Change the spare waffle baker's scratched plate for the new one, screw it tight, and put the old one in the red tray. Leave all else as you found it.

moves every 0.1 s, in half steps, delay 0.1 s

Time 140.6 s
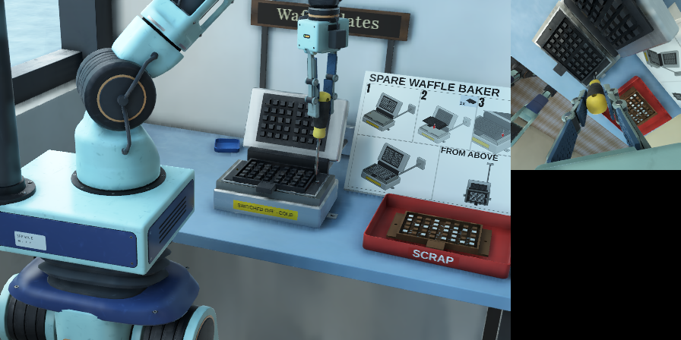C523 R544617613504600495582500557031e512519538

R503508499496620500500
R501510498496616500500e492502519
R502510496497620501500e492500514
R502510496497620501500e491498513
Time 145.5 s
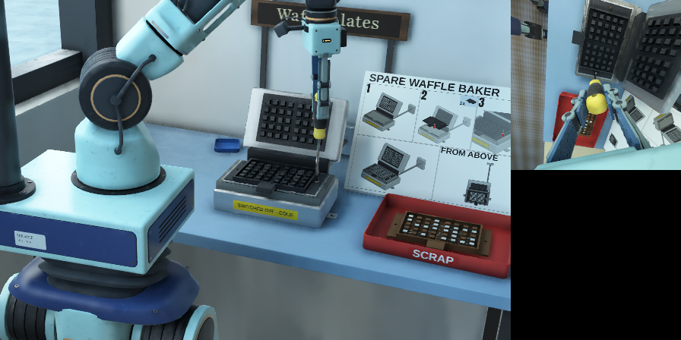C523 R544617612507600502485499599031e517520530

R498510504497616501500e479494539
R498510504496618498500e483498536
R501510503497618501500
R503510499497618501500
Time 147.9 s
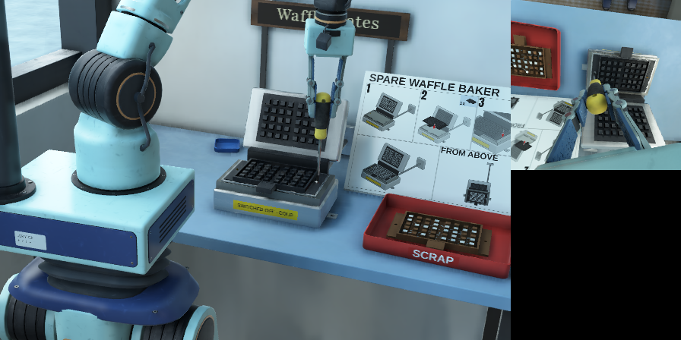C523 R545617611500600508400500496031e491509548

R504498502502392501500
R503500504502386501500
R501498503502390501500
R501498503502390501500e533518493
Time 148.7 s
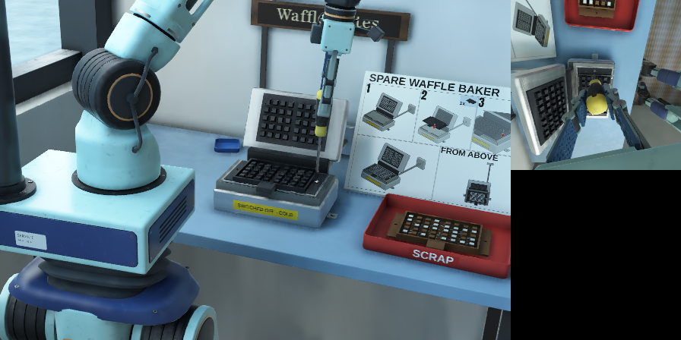C523 R546616612492600500508501400031e503515546

R498500504500388500500e521514495
R496500503502388501500
R498500499502388501500
R496500500502388501500
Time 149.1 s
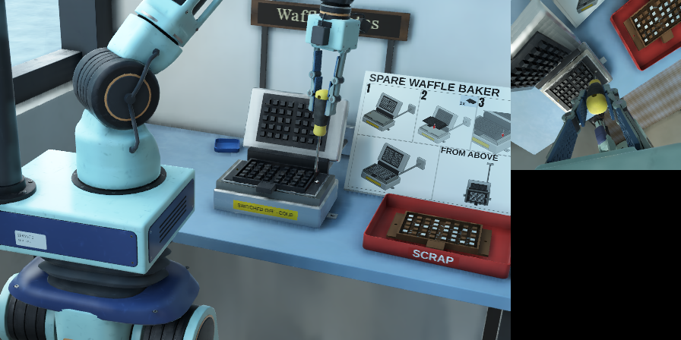C523 R545616613495600494580500440031e507517545

R496500500502388501500
R496500498503388499500e513502480
R496500498501388498500
R499498497500388500500
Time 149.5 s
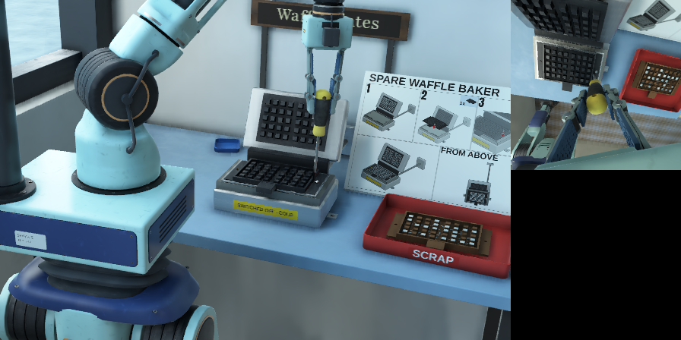C523 R544616613501600493598500521031e509518542

R498498499502388501500
R499500497502388501500e520502468
R500500496502388501500
R499500497502394501500
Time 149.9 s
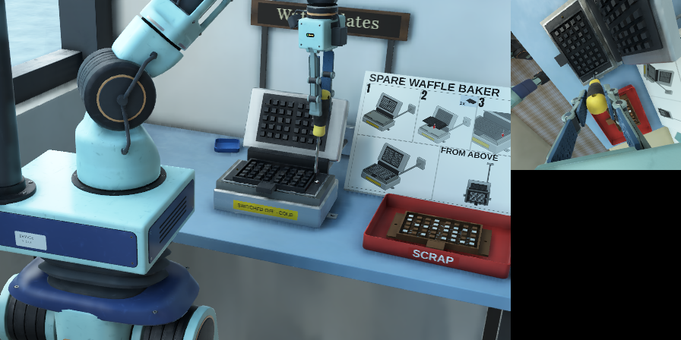C523 R544616612507600497548500588031e512518536

R499502497502420501500
R501504498500452500500
R500510500500476500500
R500516500
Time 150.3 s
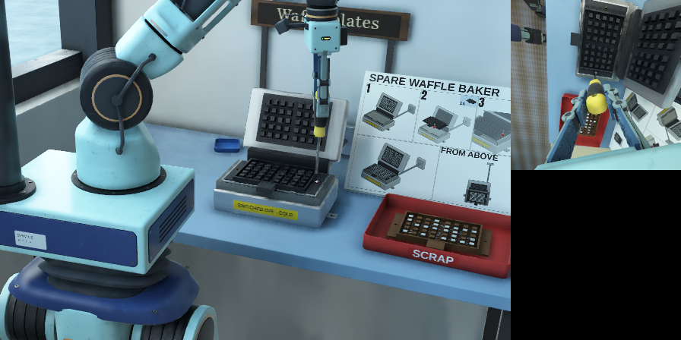C523 R544616612507600501488499599031e516519531

hold
hold
R499500502
hold
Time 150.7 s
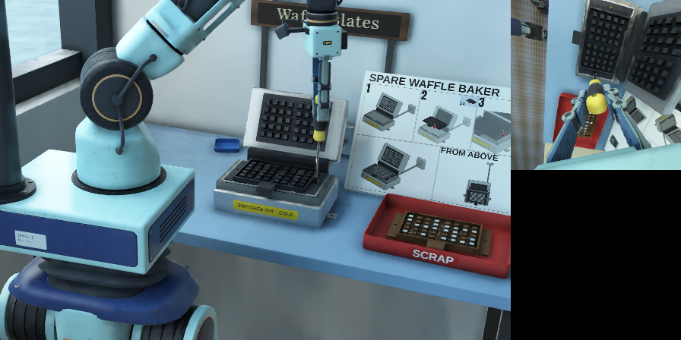C523 R544618612507600501485500599031e517520531

hold
R500494500501498498500
R500488500
R497486501501500498500
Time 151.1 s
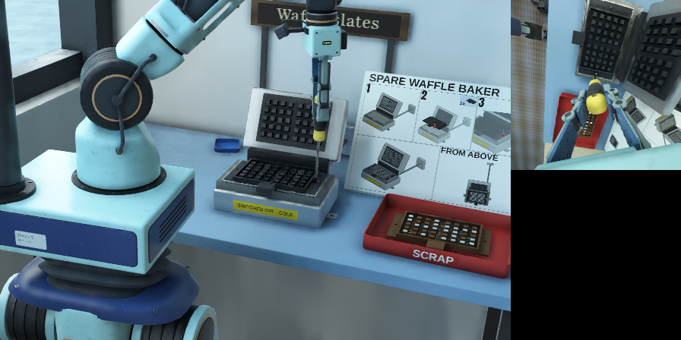C523 R544618612507600501485500599031e516520531

R498488499
R498492499
Re504504497
hold
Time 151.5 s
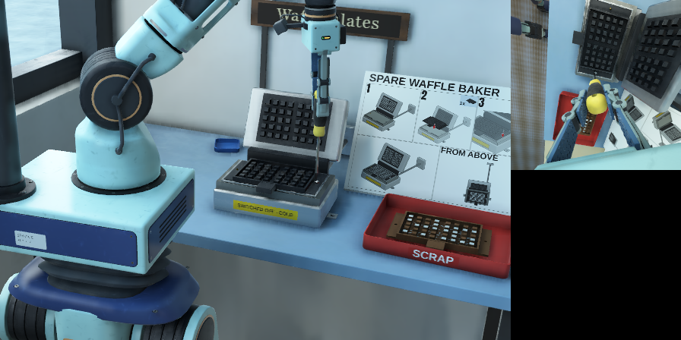C523 R543615612508600502485500599031e515518530

hold
R504500500
R506502501
R504506500
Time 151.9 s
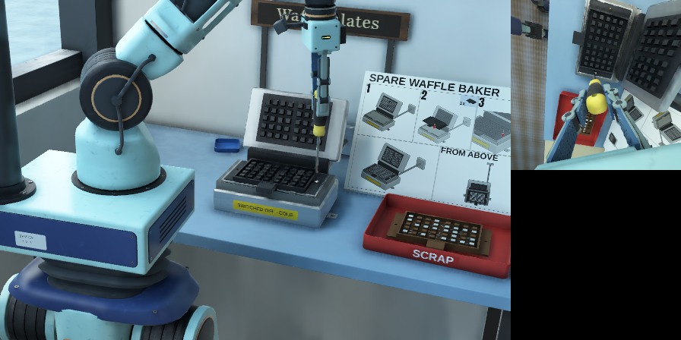C523 R544615612508600502485500599031e516519530

R502506501
R500508500
R500510500
hold
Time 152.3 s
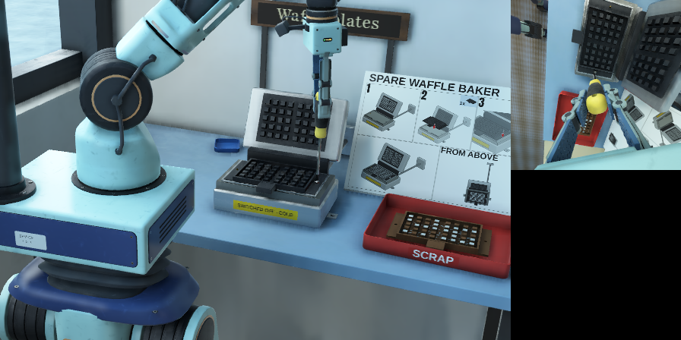C523 R544617612508600501485500599031e517520530

R500506500
hold
hold
R501508503499550502500
R503508504497598501500
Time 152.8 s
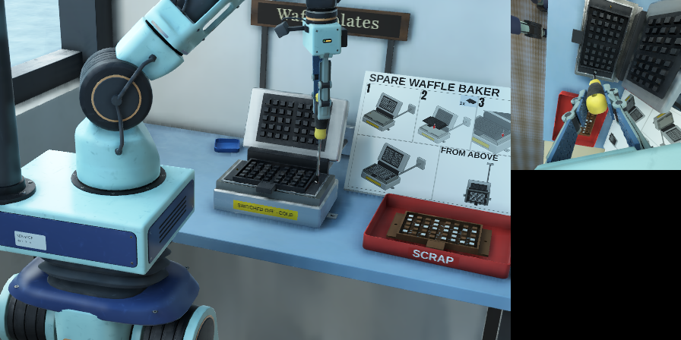C523 R544617612508600501490500599031e517520530

R500508504498614499500e482496538
R501508503499616497500
R502508501498618499500
R504510502498616499500
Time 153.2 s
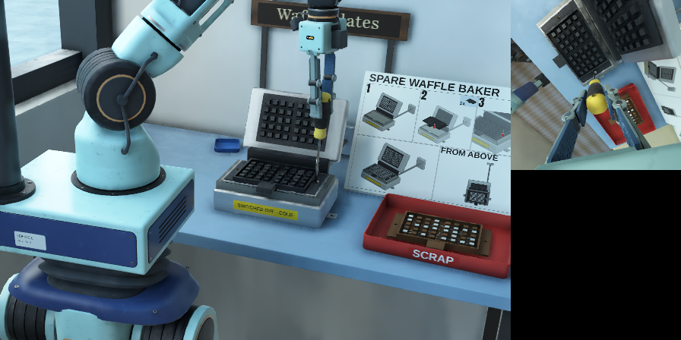C523 R545617613505600495569500573031e512519538

R502510501499618497500
R502510501499618497500e491502520
R502510501498618499500
R504510500498618499500
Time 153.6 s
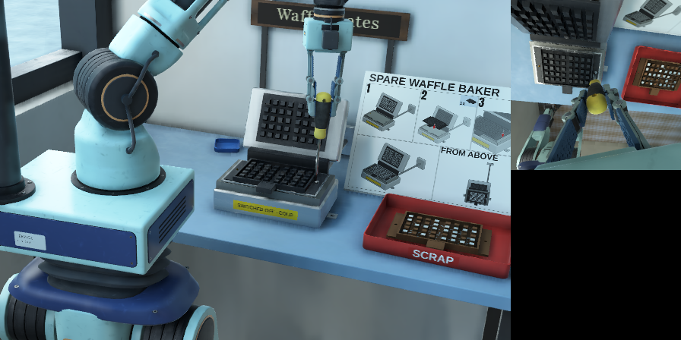C523 R545617613499600492600500492031e509519544

R503510499498616499500
R501510498498616499500
R501510498498614499500e486492504
R501510498498618499500e486490501
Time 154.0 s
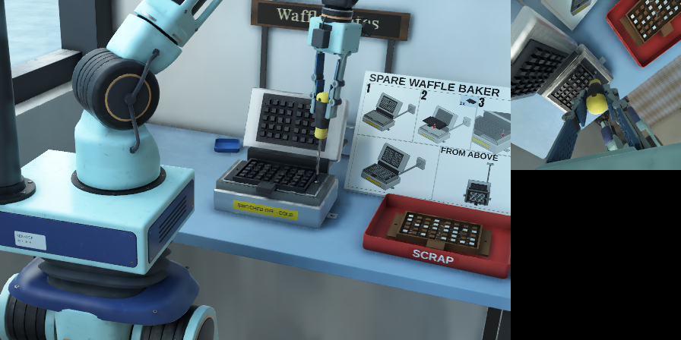C523 R546617613494600496558500419031e507518546

R501510498498618499500e483486502
R499510497498618499500
R499510497498616499500
R499510497498618499500
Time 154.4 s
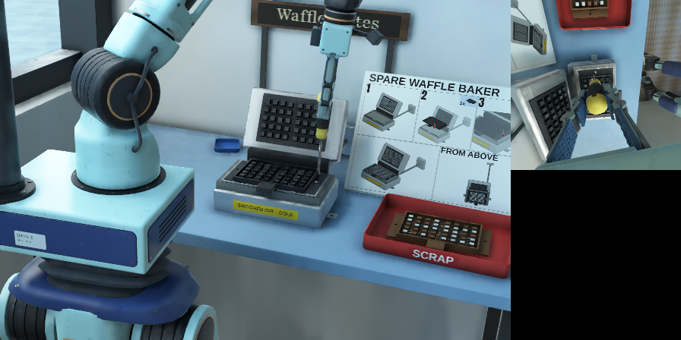C523 R546617612493600502474500404031e503515547

R499510497498616499500
R498510499498618499500
R498510499498618499500e469488511
R498508499498608499500
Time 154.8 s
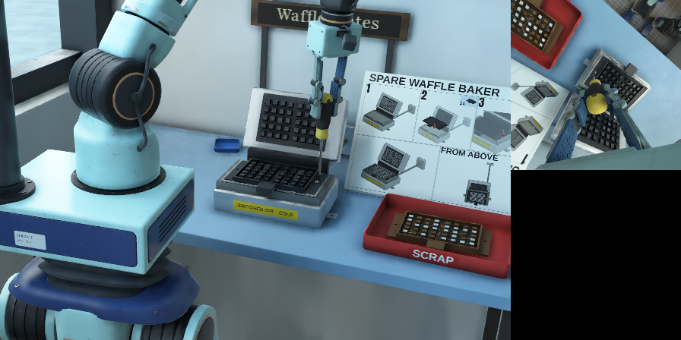C523 R546617612497600507409500459031e495511548

R498500499500568500500
R500494500500518500500
R502490501500458500500
R502492501500410500500
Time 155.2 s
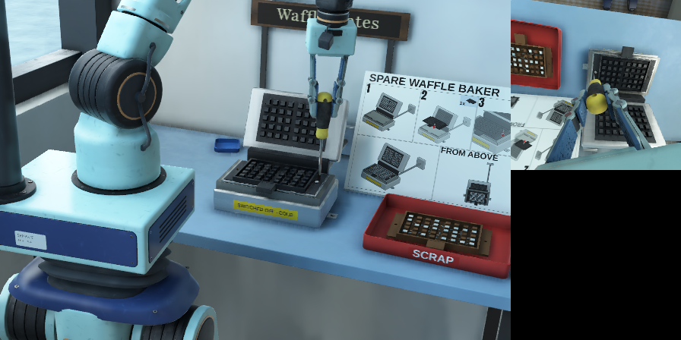C523 R546616612500600507400500492031e491509549

R502498501502390501500
R501500503501388503500
R503498504502390501500e536518492
R501500503502390501500
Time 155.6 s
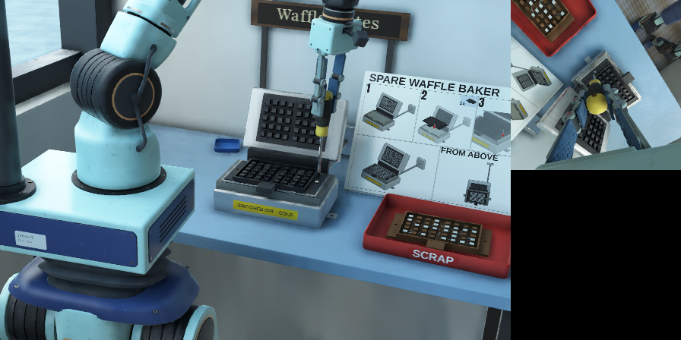C523 R546616612494600504438500422031e497511547

R499500502500390500500
R500500504500386500500
R500500504502388501500
R499500502502388501500e523514492
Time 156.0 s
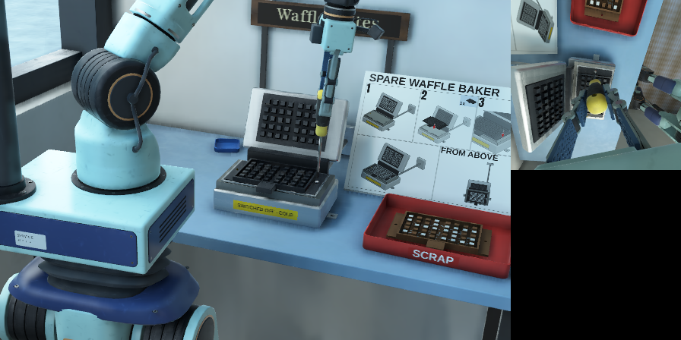C523 R546616613493600498518499402031e503515547

R497498501502388501500
R497500501500386500500
R497500501500388500500
R496500500500388500500
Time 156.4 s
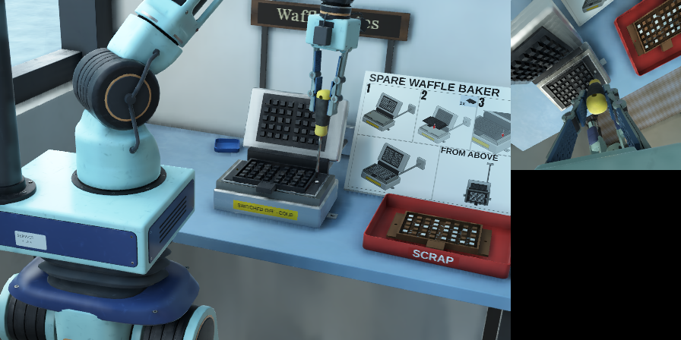C523 R546616613496600493586500449031e507518546

R496500498502388501500e514502483
R496500498502386501500
R498500499502386501500
R498498499500390500500
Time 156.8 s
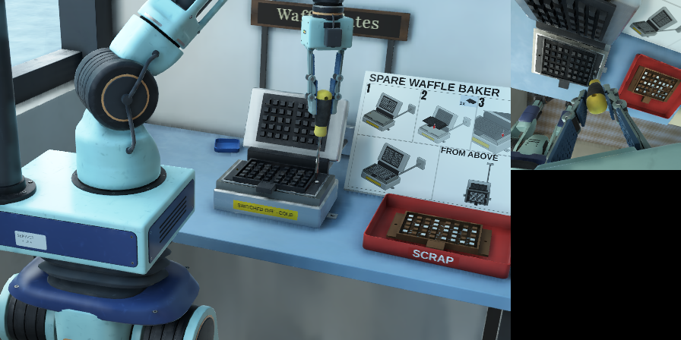C523 R545616613503600493595500532031e509518542

R496500498499388502500e517502473
R499500497499390502500
R502500496502388501500
R499500497502394501500
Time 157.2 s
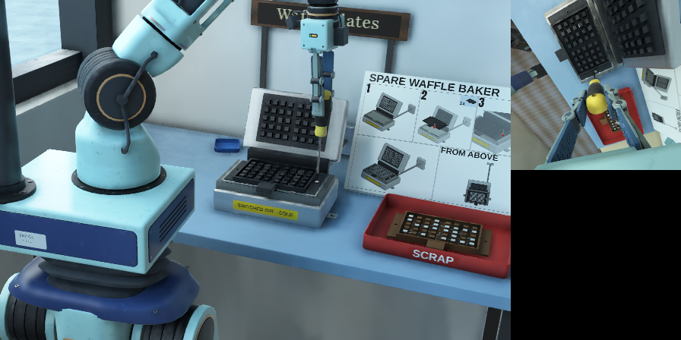C523 R545616612507600496538500592031e512518537

R499500497502420501500e520510472
R500504500500450500500
R500512500500476500500
R498516499
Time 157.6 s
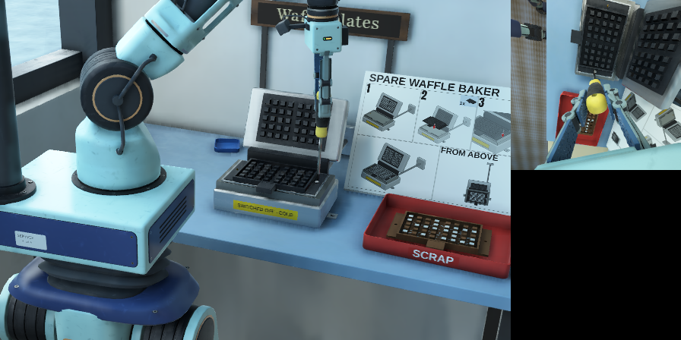C523 R545616612508600501486500599031e516520531

hold
R501508498
hold
hold
